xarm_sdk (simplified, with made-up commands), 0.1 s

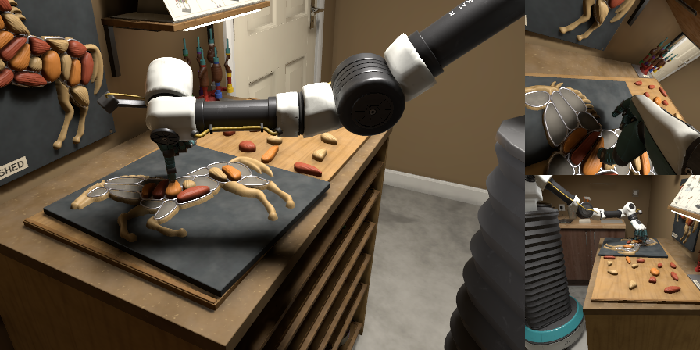R 547 -496 70, 0 1 -100, 1 -100 -1, 42, tips 16 8 124, 15 87 125, 6 43 74, -10 40 66, -21 39 59. Base. Camera 515 309 471, -17 -86 -47, -98 20 -1
arm.set_servo_cartesian([546.9, -496.0, 70.4, -179.6, -0.2, 0.5])
arm.set_gripper_position(372)
arm.move_thumb(15.5, 7.9, 124.3)
arm.move_index(15.3, 86.7, 125.5)
arm.move_middle(5.7, 43.3, 74.2)
arm.move_ring(-10.2, 40.4, 66.1)
arm.move_little(-21.0, 39.1, 59.1)
base.move(0.0, 0.0, 0.0)

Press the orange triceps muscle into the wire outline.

arm.set_servo_cartesian([547.4, -489.4, 60.2, -180.0, -0.1, 0.6])
arm.set_gripper_position(370)
arm.move_thumb(15.5, 7.8, 124.4)
arm.move_index(15.2, 86.8, 125.5)
arm.move_middle(5.7, 43.3, 74.3)
arm.move_ring(-10.3, 40.6, 65.4)
arm.move_little(-21.4, 39.3, 58.6)
base.move(0.1, -0.1, 0.0)
